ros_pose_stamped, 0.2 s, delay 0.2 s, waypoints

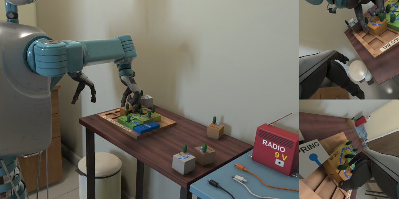R 529 -152 56, -32 4 -95, -10 -99 -1, 39, tips 15 10 124, 15 84 125, 7 43 69. L 435 44 58, -17 0 -99, -99 0 17, 96, tips 15 12 123, 21 -106 124, 4 -106 125. Base. Camera -431 -1052 559, 73 60 -33, 64 -76 5
right_pose: {position: {x: 0.5294, y: -0.1522, z: 0.0559}, orientation: {x: -0.985, y: 0.050, z: 0.163, w: 0.012}}
right_gripper: {position: 0.0387}
right_thumb: {thumb_x: 0.0146, thumb_y: 0.0096, thumb_z: 0.1243}
right_index: {index_x: 0.0149, index_y: 0.0836, index_z: 0.1254}
right_middle: {middle_x: 0.0066, middle_y: 0.0431, middle_z: 0.0690}
left_pose: {position: {x: 0.4354, y: 0.0435, z: 0.0581}, orientation: {x: 0.705, y: -0.704, z: -0.061, w: 0.061}}
left_gripper: {position: 0.0960}
left_thumb: {thumb_x: 0.0152, thumb_y: 0.0120, thumb_z: 0.1231}
left_index: {index_x: 0.0212, index_y: -0.1056, index_z: 0.1242}
left_middle: {middle_x: 0.0041, middle_y: -0.1062, middle_z: 0.1253}
base: {forward: 0.0000, left: 0.0000, turn_left: 0.000}

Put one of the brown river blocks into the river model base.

right_pose: {position: {x: 0.5348, y: -0.1677, z: 0.0927}, orientation: {x: -0.985, y: 0.050, z: 0.163, w: 0.012}}
right_gripper: {position: 0.0389}
right_thumb: {thumb_x: 0.0143, thumb_y: 0.0090, thumb_z: 0.1243}
right_index: {index_x: 0.0149, index_y: 0.0839, index_z: 0.1255}
right_middle: {middle_x: 0.0066, middle_y: 0.0437, middle_z: 0.0735}
left_pose: {position: {x: 0.4360, y: 0.0432, z: 0.0580}, orientation: {x: 0.705, y: -0.705, z: -0.058, w: 0.060}}
base: {forward: 0.0006, left: -0.0002, turn_left: 0.000}
